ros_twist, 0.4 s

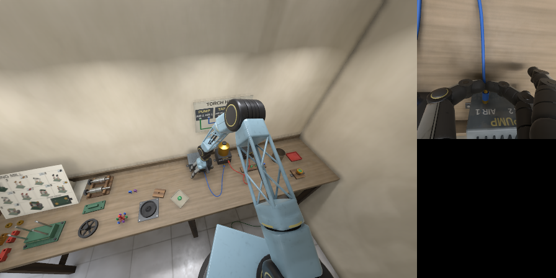R 595 427 840, 0 9 -100, -49 87 7, 0, tips 0 -15 159, 30 95 176, 0 6 162, -30 94 177. Base. Head 15 45. Camera 18 225 1814, 68 19 -71, 27 -96 0

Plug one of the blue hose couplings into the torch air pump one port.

twist: {linear: {x: 0.017, y: 0.011, z: 0.003}, angular: {x: 0.00, y: 0.00, z: 0.00}}
gripper: {position: 0.000}
thumb: {thumb_x: 0.000, thumb_y: 0.010, thumb_z: -0.010}
index: {index_x: 0.000, index_y: -0.002, index_z: 0.000}
middle: {middle_x: 0.000, middle_y: -0.018, middle_z: -0.020}
ring: {ring_x: 0.000, ring_y: 0.000, ring_z: 0.000}
cmd_vel: {linear: {x: 0.000, y: 0.000}, angular: {z: 0.000}}
head: {pan: 0.00, tilt: 0.00}
